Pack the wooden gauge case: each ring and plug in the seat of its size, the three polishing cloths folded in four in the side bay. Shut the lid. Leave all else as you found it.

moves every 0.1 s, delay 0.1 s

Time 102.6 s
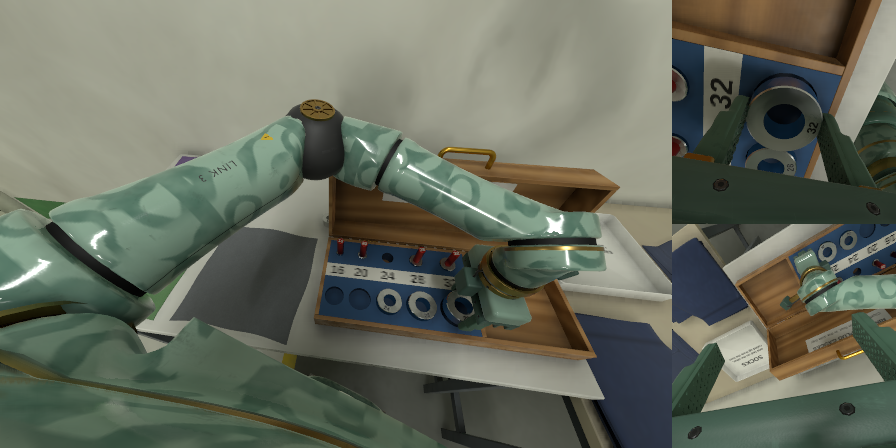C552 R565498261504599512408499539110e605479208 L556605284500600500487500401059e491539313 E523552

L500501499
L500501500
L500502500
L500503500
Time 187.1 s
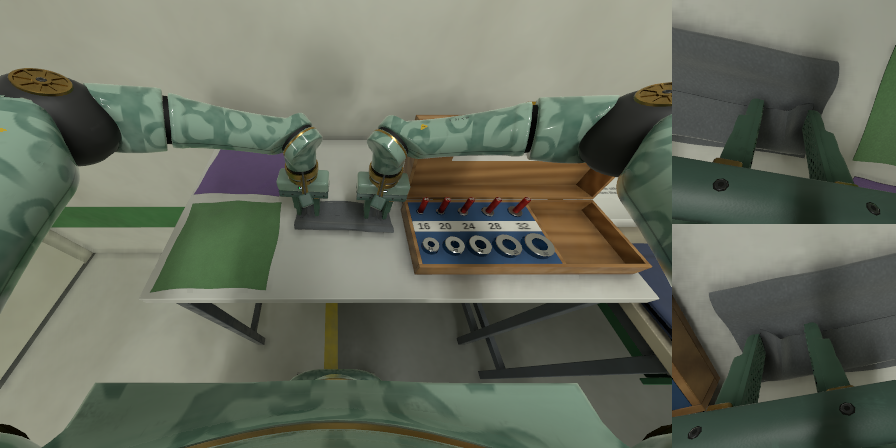C554 R524616340500600500400500505036e581535305 L480616342500600500400500505035e424533306 E500554

hold
hold
R500499499
hold
R500499499500500500490 L500500500500500500490
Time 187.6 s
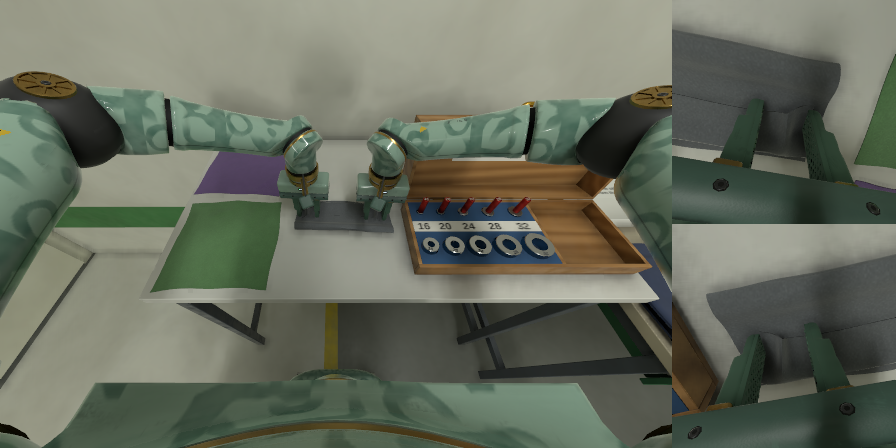C554 R524617340500600500400500505036e581536305 L480617342500600500400500505035e424533307 E500554

R500500500500500500490 L500500500500500500490
R499500500500500500496 L500499499500500500503
R499499499500500500503 L500499499
R500499499
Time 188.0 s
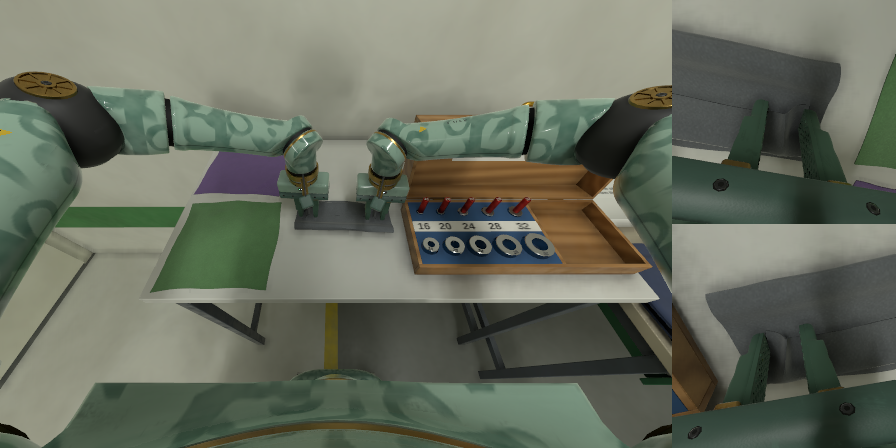C554 R524617340500600500400500505029e581536305 L480617342500600500400500505028e424533307 E500554

hold
R500500500500500500490 L500500500500500500491
R499500500500500500490
L501499499
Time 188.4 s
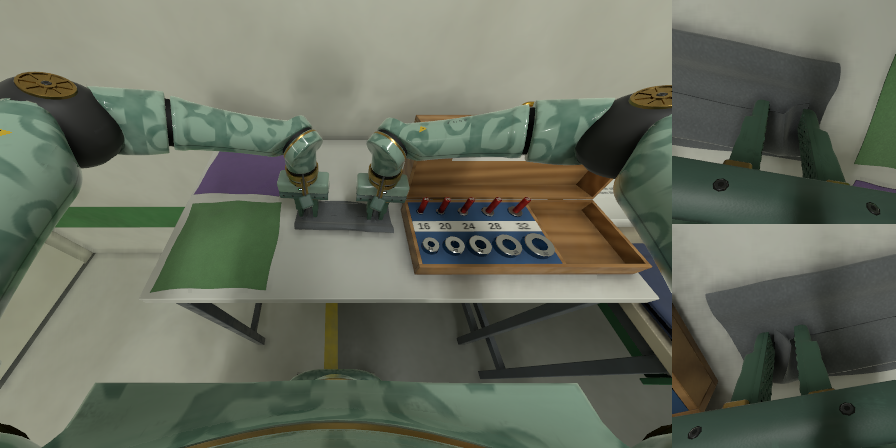C554 R524617341500600500400500505019e581536305 L480617343500600500400500505019e424534307 E500554

R500499499 L501499499
hold
hold
R500500500500500500494 L500500499500500500494
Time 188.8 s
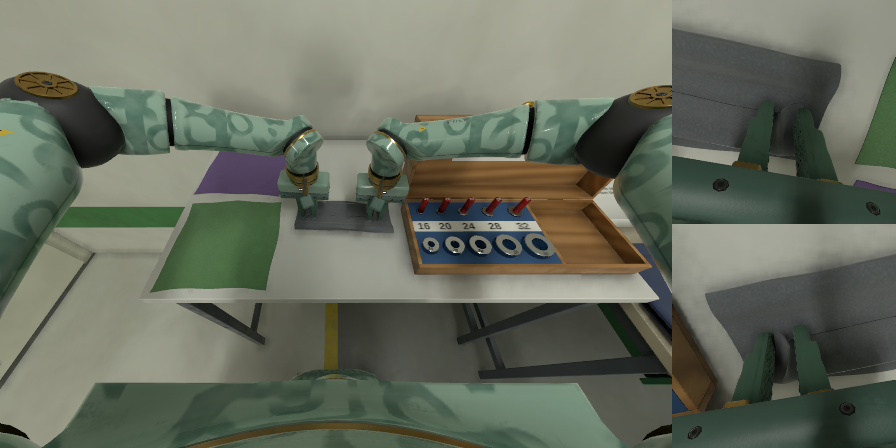C554 R524617340500600500400500505019e581536305 L480617342500600500400500505019e424534307 E500554

hold
R499499499
R499499499 L500499500
hold
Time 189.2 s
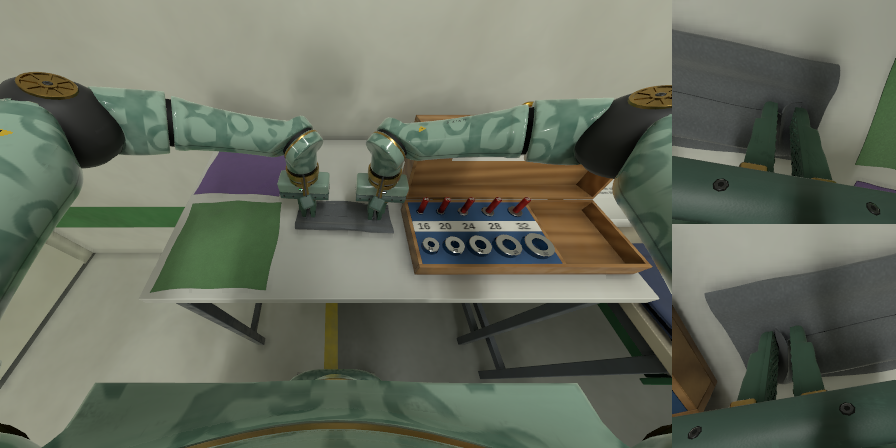C554 R524617340500600500400500505013e580536305 L480617342500600500400500505013e424534307 E500554

hold
R500500499500500500496 L501499499500500500495
hold
hold
R500499500 L499500500
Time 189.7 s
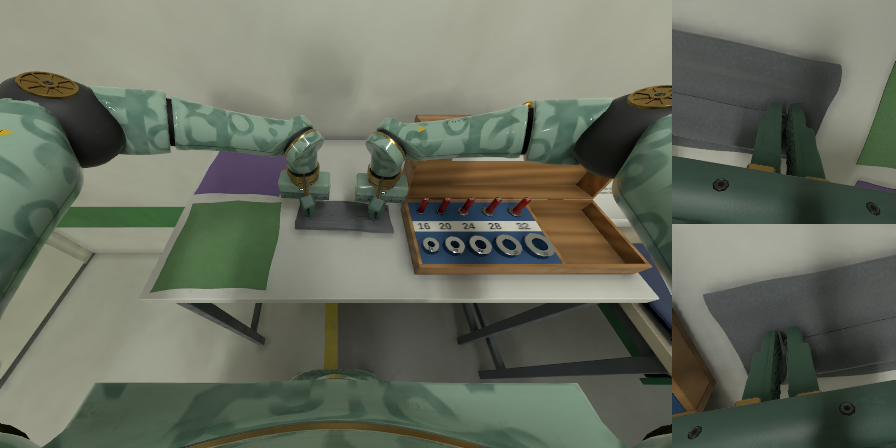C554 R523617340500600500400500505008e580536305 L480617342500600500400500505006e424534307 E500554

R500499500500500500495 L499500500500500500495
hold
L499500500
hold
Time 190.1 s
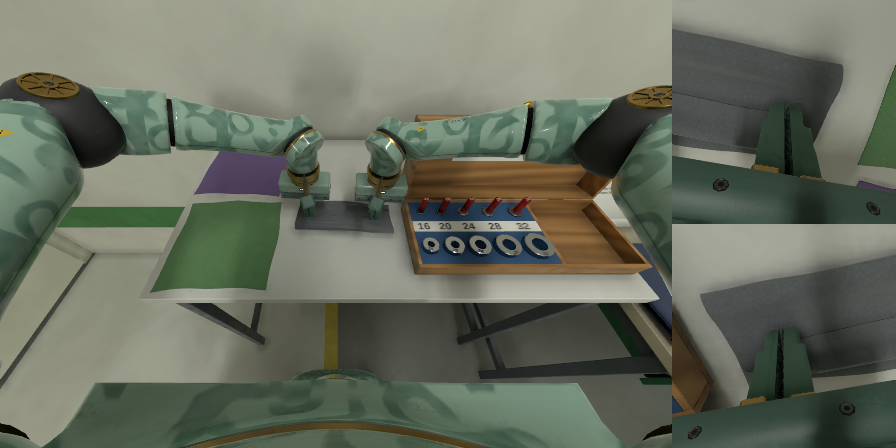C554 R523617340499600500400499505003e580536305 L481617342500600500400500505003e424534307 E500554

hold
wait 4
R501495498 L498494498
R500488496 L499488495
R500481493 L499481493
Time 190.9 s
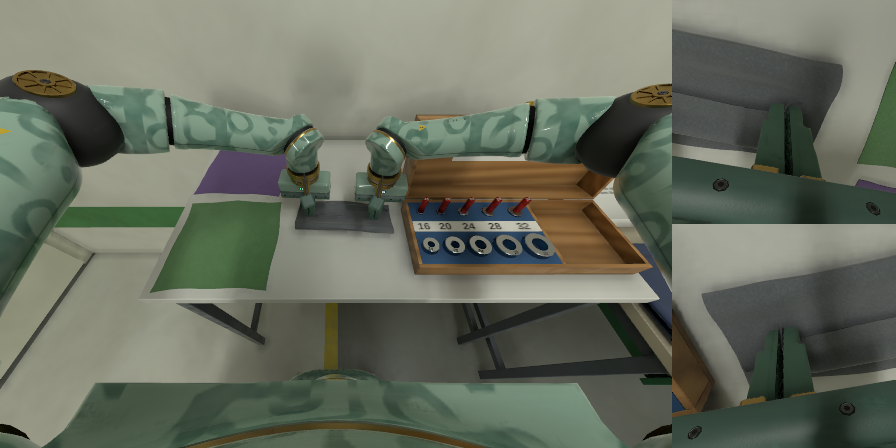C554 R523615340499600500400499505003e581534305 L481615342500600500400500505003e424532306 E500554

R500476491 L500475491500500501500
R499473489 L500472490
R499472487 L500472487
R499473485500500499500 L500473485
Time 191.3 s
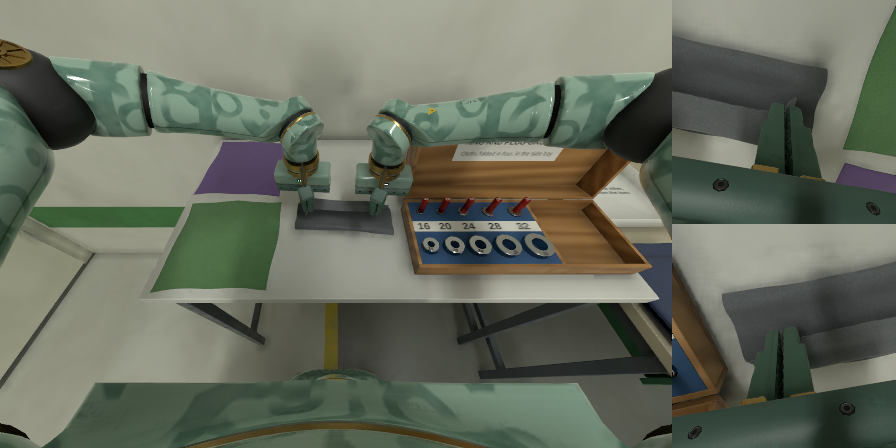C554 R522604335500600500400500505003e583528303 L481604337500600501400500505003e421525305 E500554

R499474483 L499474483
R499475482499501499500 L499475482
R499475481 L499475481
R499476481 L499476481
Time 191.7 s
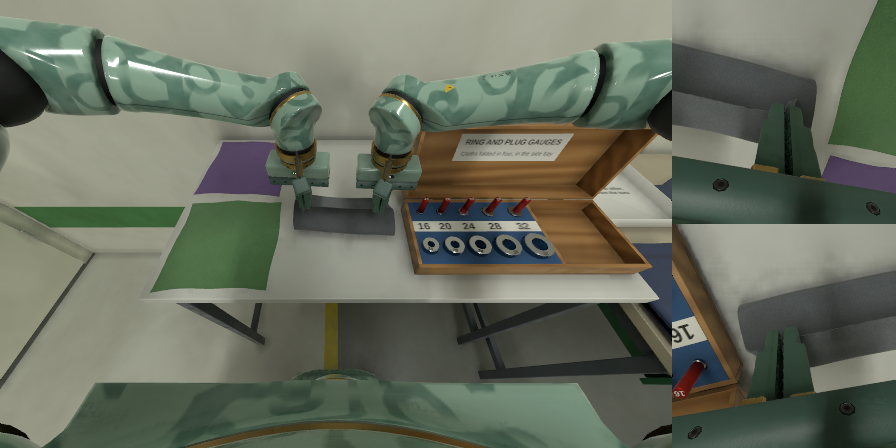C554 R522594328500600500400500506003e586521301 L481593330500600501400500505003e417517303 E500554

R499476481 L499476480
R499476481 L500476480
R499476481 L500476481
R499476481 L499476481
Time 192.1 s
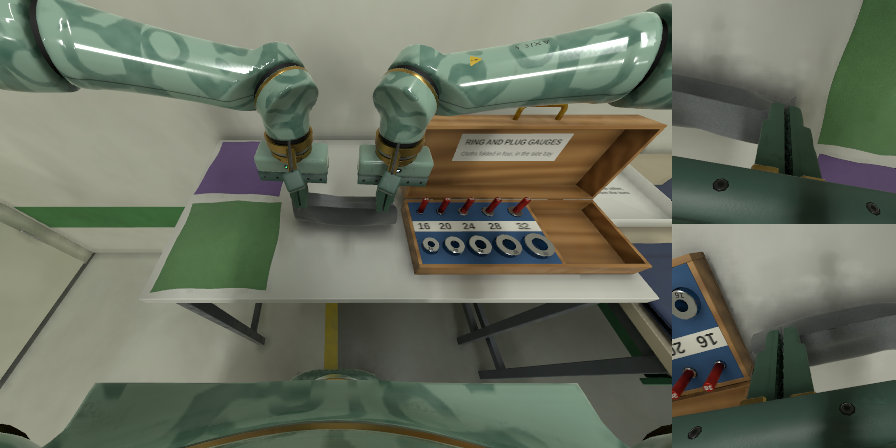C554 R521584320501600500400501506003e588514299 L480583322500600501400499505003e414511300 E500554

R499476480 L499476481
R499476480 L499477481
R499476481 L500476481
R498476481 L499476481
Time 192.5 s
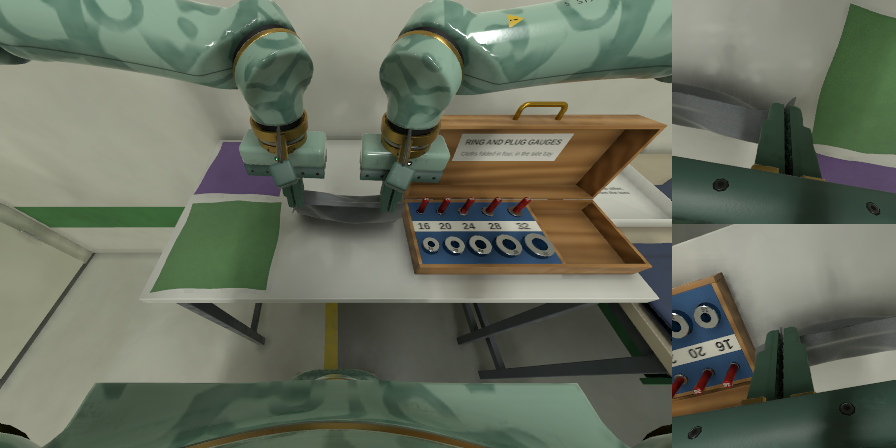C554 R521573312500600500400500506003e590509296 L480573314500600501400499505003e412505296 E500554

R498476481 L499476481
R499476482 L499476482
R499477483 L500477483
R499480485 L500481485
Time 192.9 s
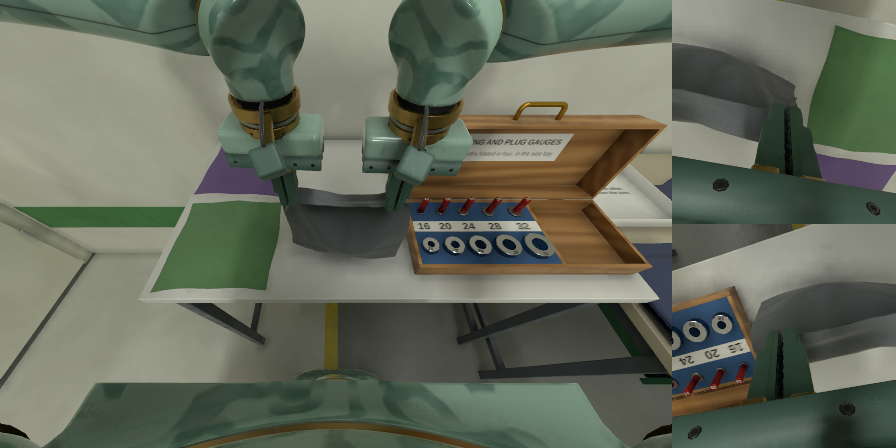C554 R520563304501600500400500506003e591503293 L480563306499600501400499505003e410499293 E500554

R499484488 L500484487
R500488491 L499488491
R500491493 L499491493
L500495496
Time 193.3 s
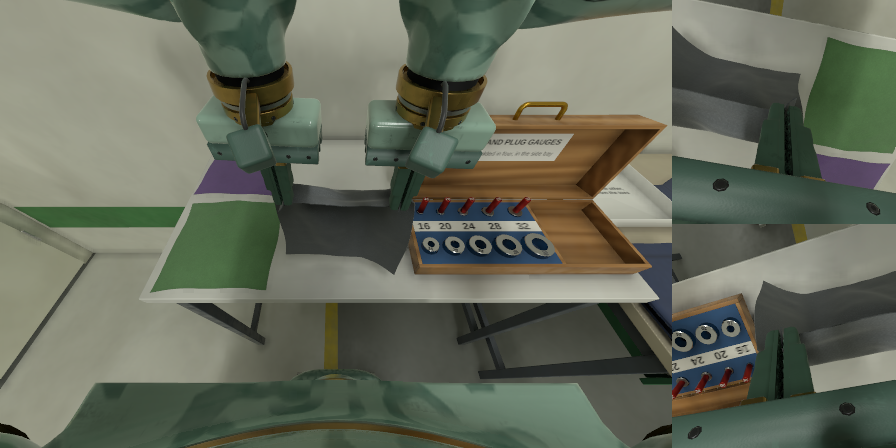C554 R520558300500600500400500506003e591500291 L480558302499600500400499505003e409496290 E500554

L500498499500499500500
hold
hold
hold
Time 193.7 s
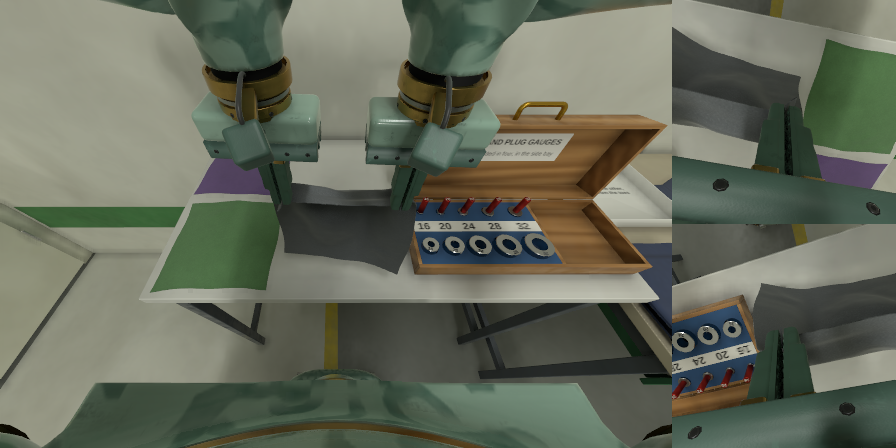C554 R520558300501600500400501506003e591500291 L480557302499600500400499504003e409496290 E500554

hold
hold
hold
hold
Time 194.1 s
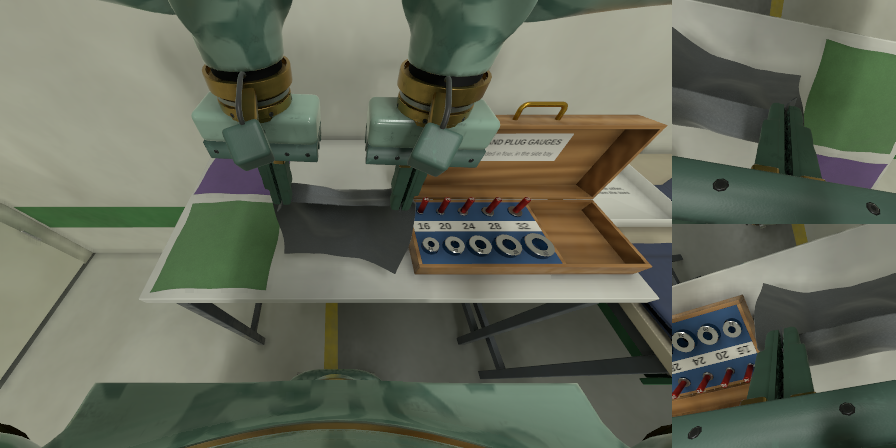C554 R520558300501600500400501506003e591500291 L480557302499600500400499504003e409496290 E500554

hold
hold
hold
hold
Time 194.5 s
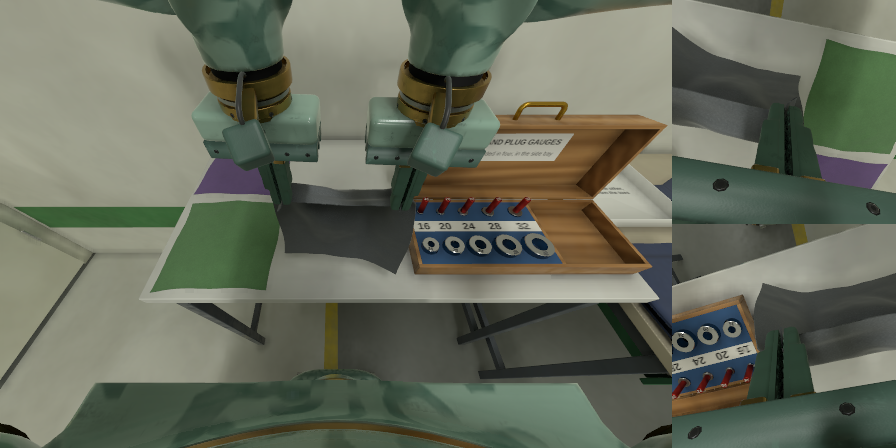C554 R520558300501600500400501506003e591500291 L480557302499600500400499504003e409496290 E500554

hold
hold
hold
hold
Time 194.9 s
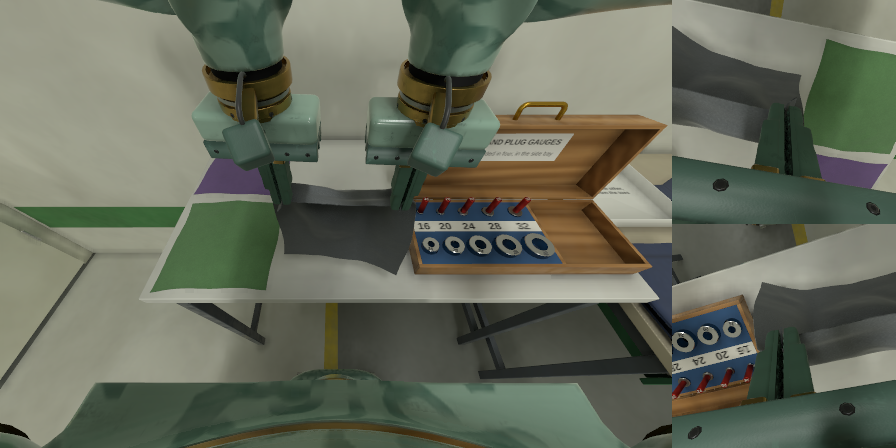C554 R520558300501600500400501506003e591500291 L480557302499600500400499504003e409496290 E500554

hold
hold
hold
hold
hold
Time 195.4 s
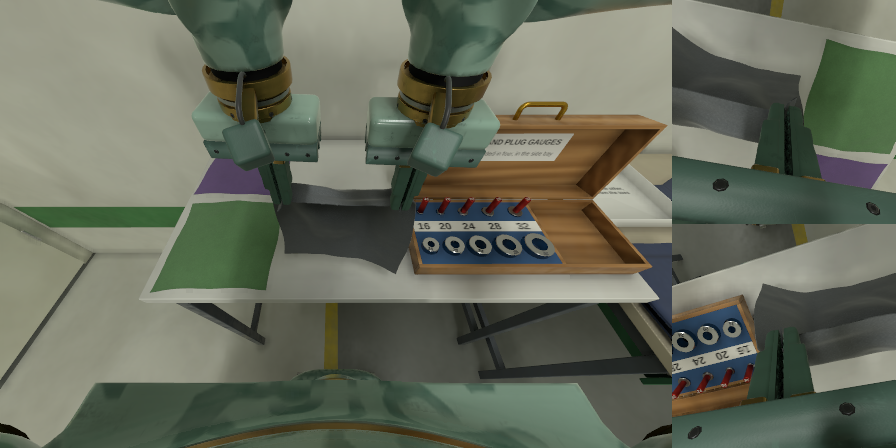C554 R520558300501600500400501506003e591500291 L480557302499600500400499504003e409496290 E500554

R500503500 L500503500
R500507502 L500507502
R500511504500499500500 L501512504
R500514505 L501515506
R501515508 L500516508500501500500
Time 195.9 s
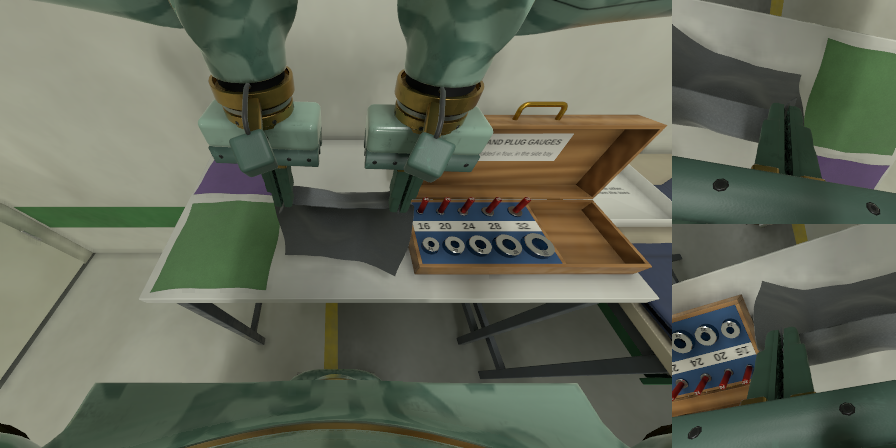C554 R520561301501600500400501505003e591502292 L480561303499600500400499504003e410498292 E500554

R501515510 L500515510500501499500
R500514512501500501500 L500515512
R500514514 L501513513
R501513514 L501513514
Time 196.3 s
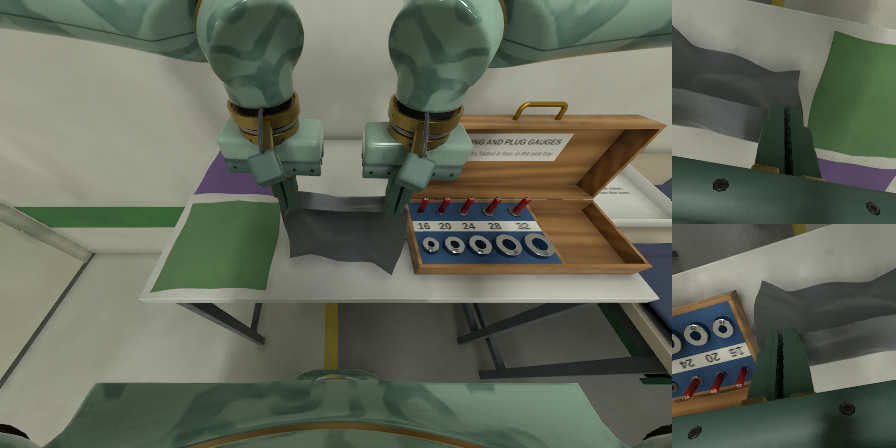C554 R520568306500600500400500505003e591506294 L480568308500600500400500505003e410502295 E500554

R501513514 L501513514
R501513514 L501514514
R501513513 L500513513
R501514513 L500513513
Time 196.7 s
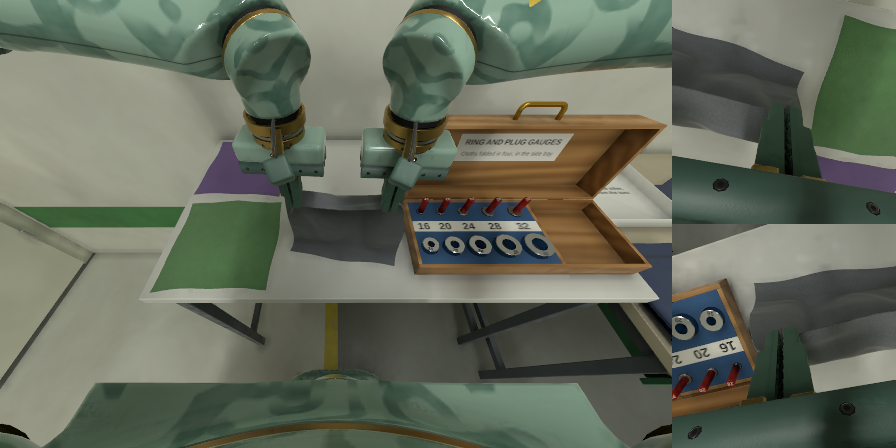C554 R521574312500600500400500505003e590510296 L480574314500600500400500505003e412506297 E500554

R500513513 L501513513
R500513514 L501514514
R501513514 L501513514
R501514513 L500513513
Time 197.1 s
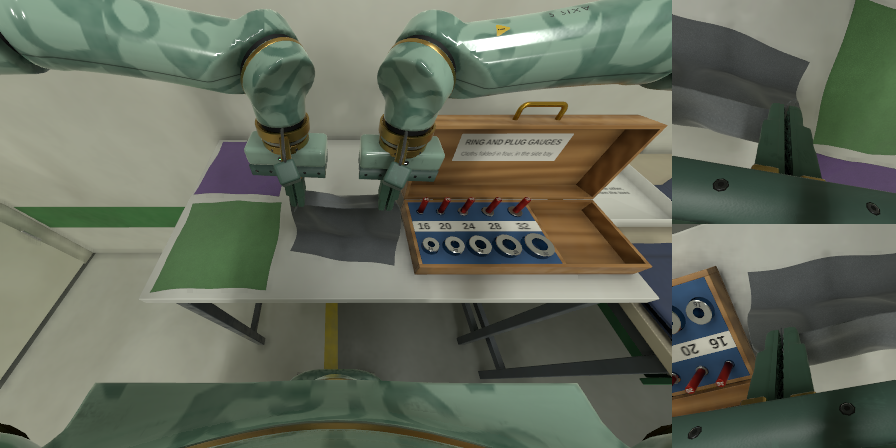C554 R521580318500600500400500505003e589513298 L480580320500600500400500505003e414510299 E500554

R501513513 L500513513
R500513513 L501513514
R500514514 L501514513
R501513514 L501513513
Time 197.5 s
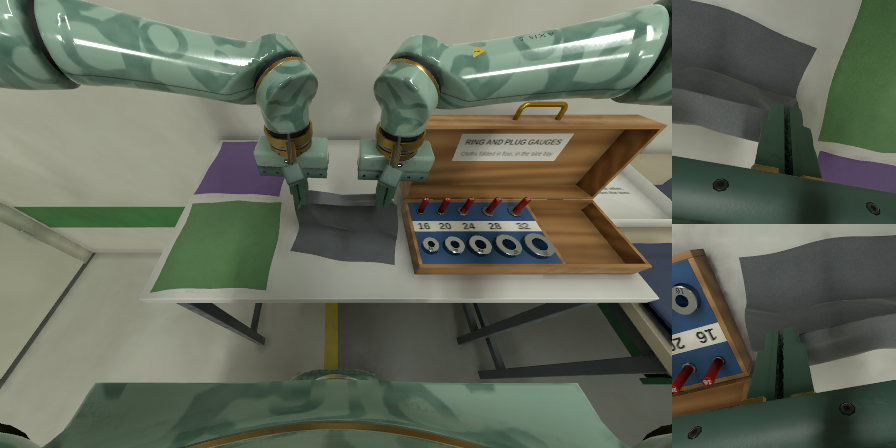C554 R521586324500600500400500505003e587517300 L481586326500600500400500505003e416514301 E500554

R501513513 L500513513
R501513513 L500514514
R501513513 L501513514
R500514514 L501513513
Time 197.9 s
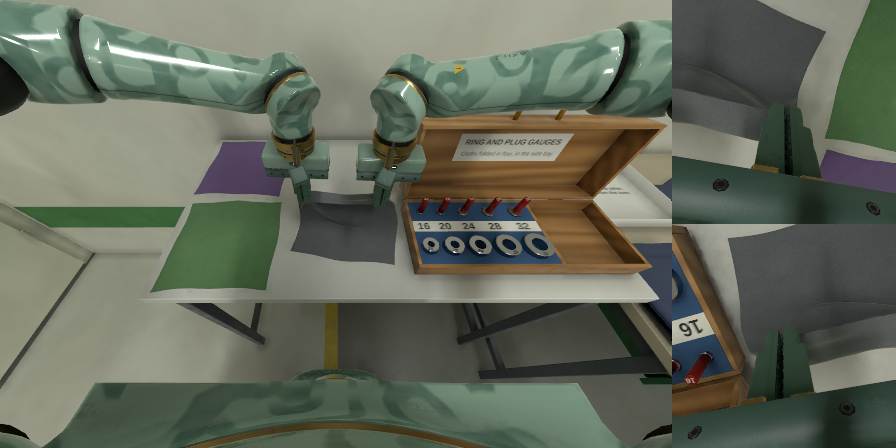C554 R522591330500600500400500505003e585521302 L481592332500600500400500505003e419518303 E500554

R500513514 L501513513
R501513513 L501514513
R501513513 L501513513
R501514513 L501513513
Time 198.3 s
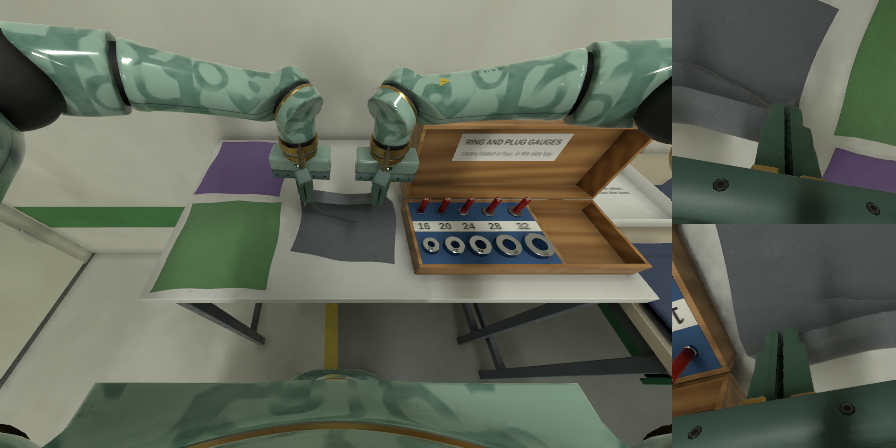C554 R522597336500600500400500505003e583525303 L481598338500600500400500505003e422522305 E500554

R500512513 L500512513
R500510511 L500511511
R500509509 L501508509
R501506506 L501506506
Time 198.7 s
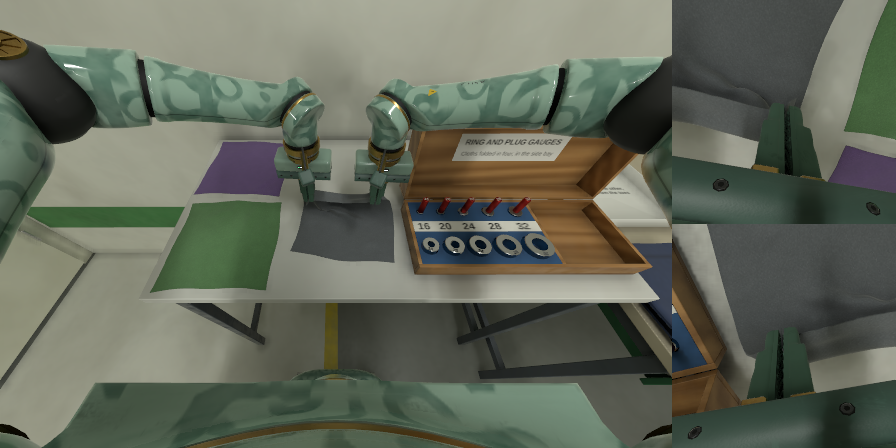C554 R522603342500600500400500505003e580528304 L481603344500600500400500505003e424526306 E500554

R501504504 L500504504
R500502502 L500502502
hold
hold
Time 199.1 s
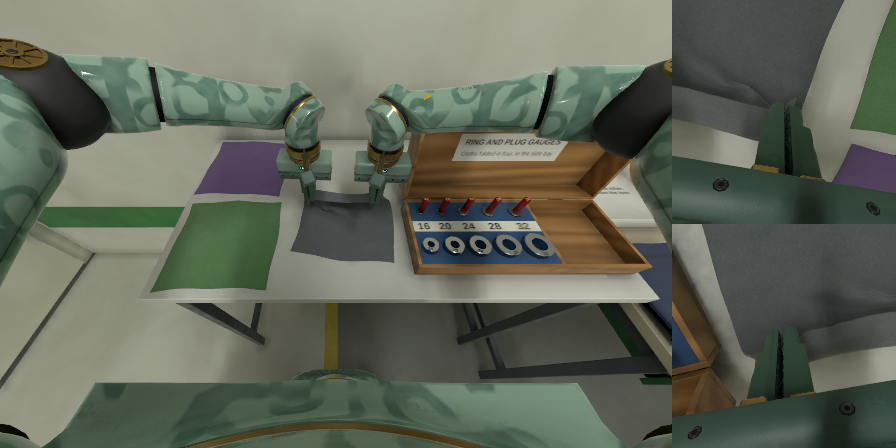C554 R522604343500600500400500505003e579529305 L482605345500600500400500505003e425527306 E500554

hold
hold
R501500496 L500500497500501501500
R501500492500501500500 L501500494
R502501487500502500500 L501500491500502500500
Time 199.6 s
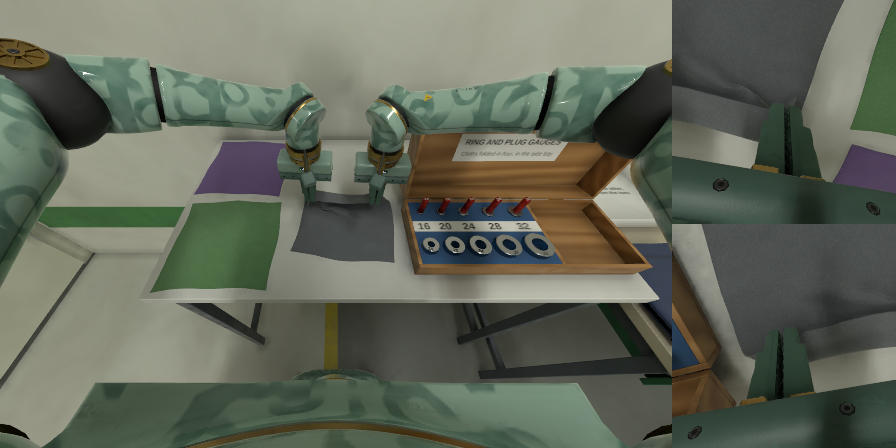C554 R522605342500600500400500505003e580529304 L482605344499600500400499506003e425527306 E500554

R502502483500503500500 L501501489
R502502481500503500500 L502502487500502500500
R502502481499503500500 L502502484500503500500
R502503480499502500500 L502503482500503500500
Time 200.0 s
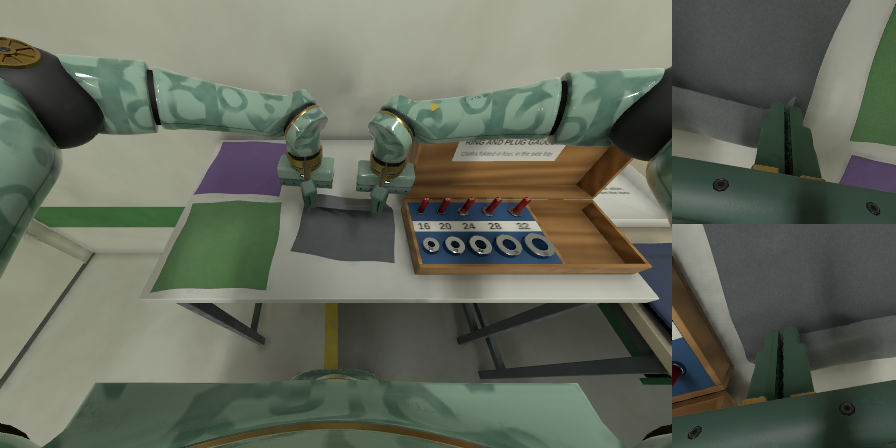C554 R523606335500600500400500509003e584529303 L483606339500600500400500509003e423526306 E500554

R501504479500502500500 L501504481500502500500
R499504480500501500500 L499504481
R498505481 L498504481499501500500
R498505481 L498505481
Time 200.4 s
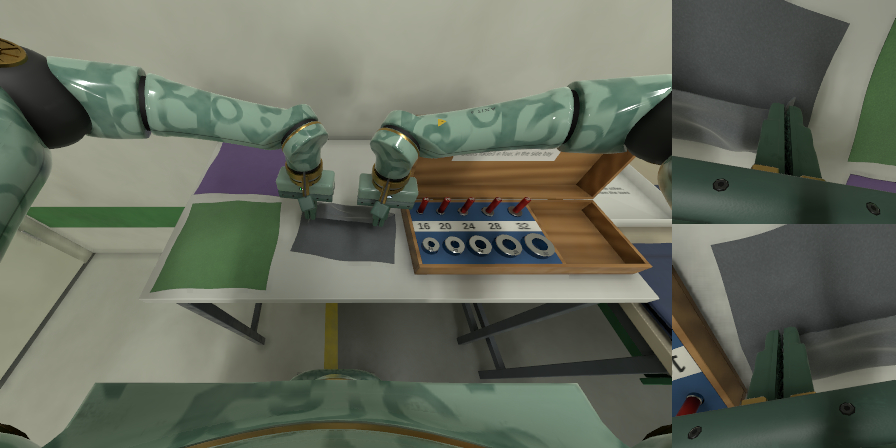C554 R523608327500600500401500511003e587529302 L482608331499600500401499511003e421526305 E500554

R498505481 L498506481
R498506481 L498506481
R498506481 L498506481
R498507482 L498507483
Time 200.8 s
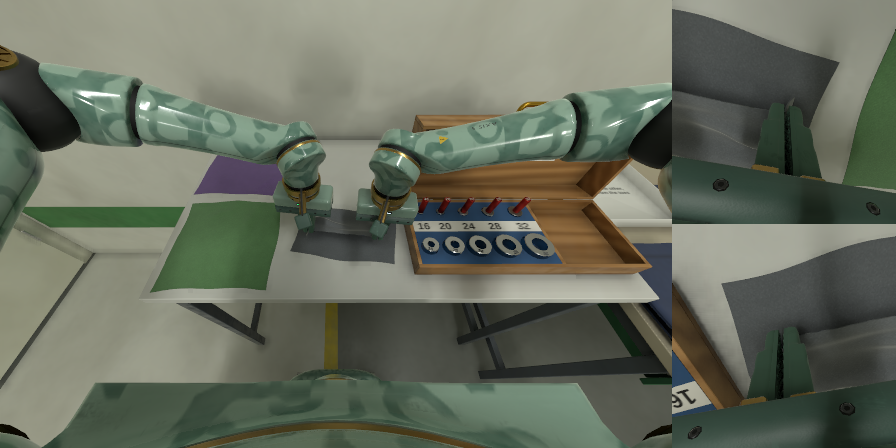C554 R522610319500600500401500511003e588531302 L482610324499600500401499511003e419527305 E500554

R498508483 L498508483
R499508486 L498508486
R499507489 L499507488
R499505491 L499505491
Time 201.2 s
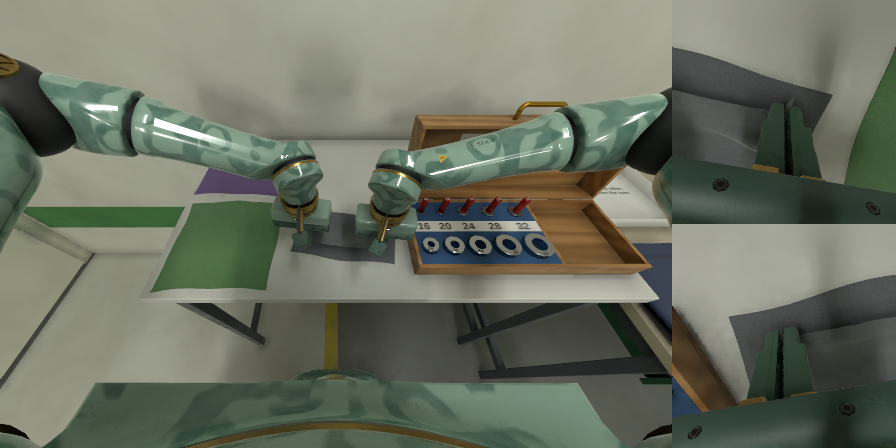C554 R522614313500600500401500511003e588533302 L481614318499600500401499511003e417529305 E500554

R499503494 L499503494
R500501496
L500500499
hold
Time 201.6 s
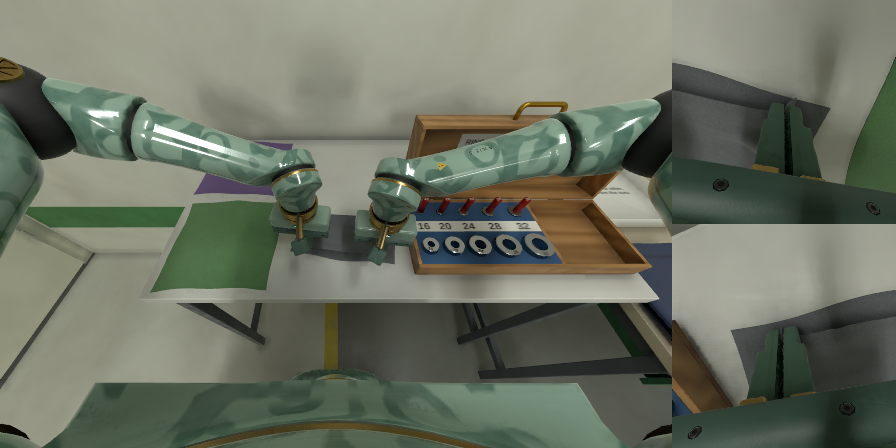C554 R522615311500600500401500511003e588533302 L481615316499600500401499511003e417529305 E500554

hold
R500500499 L500500498
R500501498 L500501497
R500501496 L499501496
R499501495 L499501496501500499500
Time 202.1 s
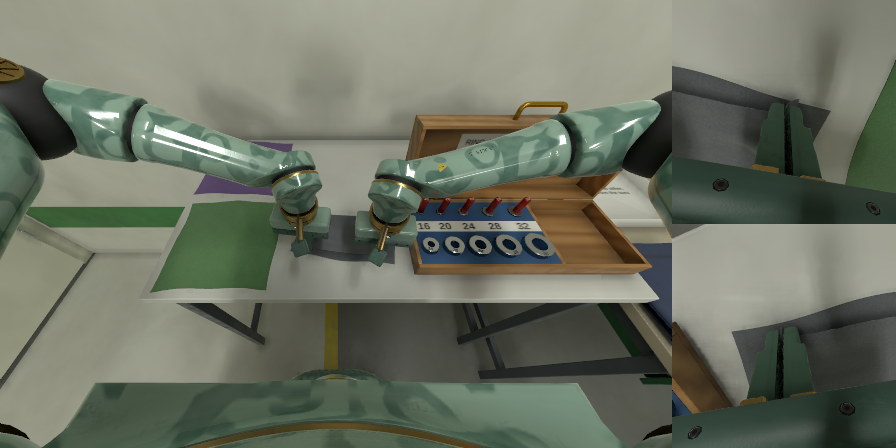C554 R522615311500600500401500511003e588533302 L481615315499600500401499512003e417529305 E500554

R499502495499501500500 L499502496
R500502495 L499502495
R500501496 L499501495
R500501496 L499501496
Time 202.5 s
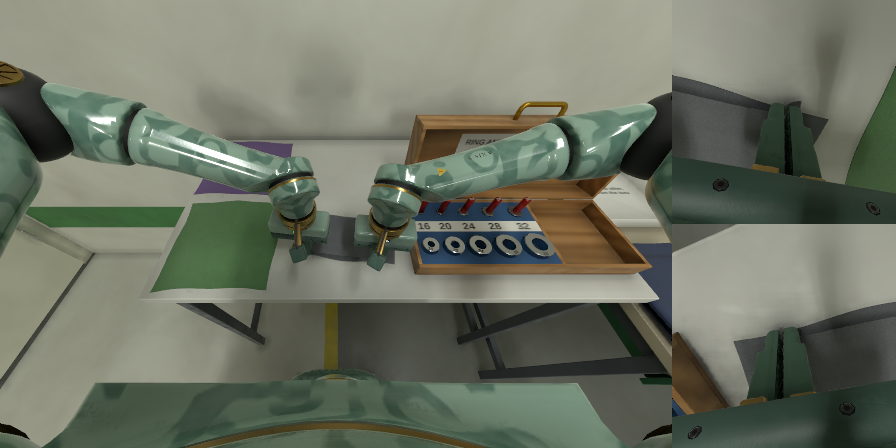C554 R521616309500600499401500512003e588534302 L480616313500600500401500512003e416530304 E500554

R500501496
hold
R500500499 L500500499
hold
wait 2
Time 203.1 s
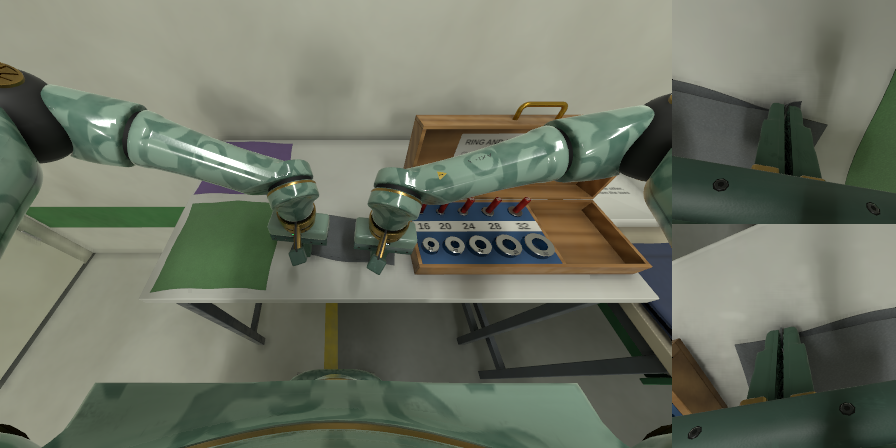C554 R521617308500600499401500512003e588535302 L480617313500600500401500511003e416530304 E500554

R502499499500500499510 L498500500500500500510
R504499499500500499515 L496500500500500500516
R505500499 L495499500
R505500499500500500509 L495499500500500500508
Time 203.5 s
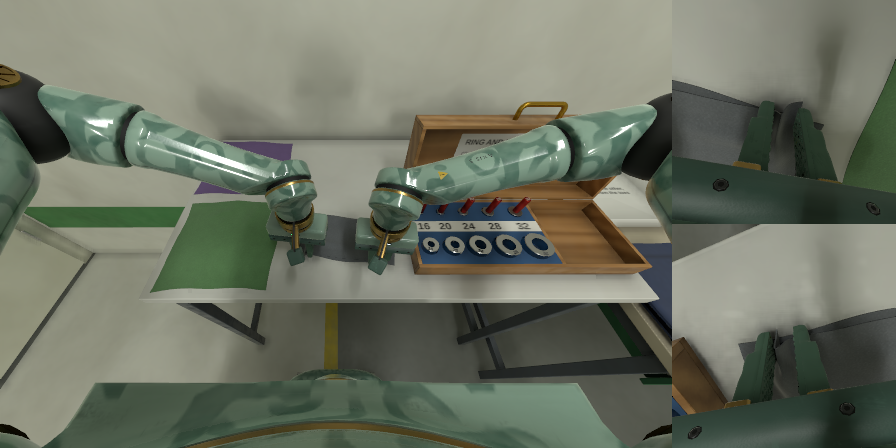C554 R523617308501600499401501512018e588534302 L479617313500600500401500511019e415530304 E500554

R505500499 L495499500
R505499499500500500509 L496500500500500500509
R505499499 L496500500
R504500499 L495500500
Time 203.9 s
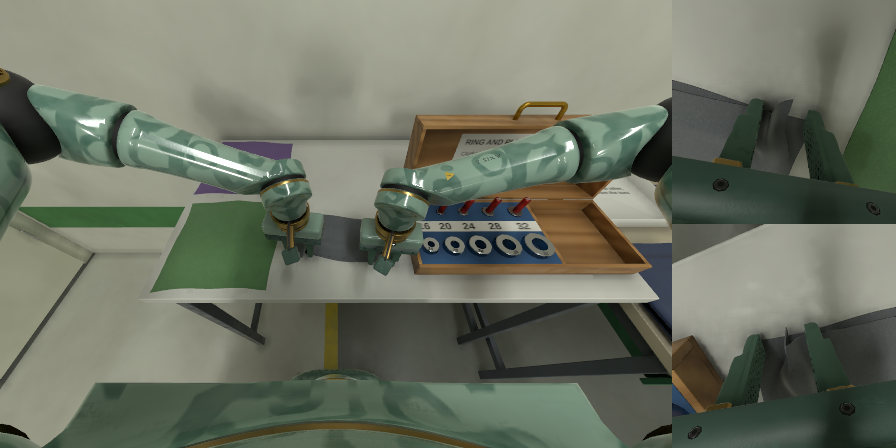C554 R525616308501600499401501512036e590534301 L477617313500600500401500511036e413530304 E500554

R502500499
hold
hold
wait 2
R500493500 L500493499
